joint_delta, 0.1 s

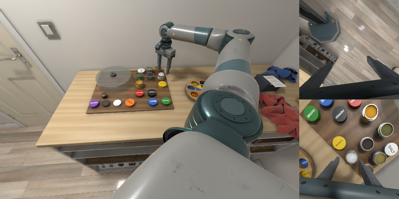R joints 92 86 -94 91 -90 88 -77, 475 -667 91, -1 0 -100, 99 -14 -1, 70. L joints -1 116 13 129 118 -83 41, 379 422 272, 0 0 -100, 0 100 0, 128. Torso joints 730. Base. Head -51 49. Camera 104 -61 572, 42 -51 -75, -77 -64 0

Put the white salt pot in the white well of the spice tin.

R492487498497496486517500 L502499499501500499500500 B500500500
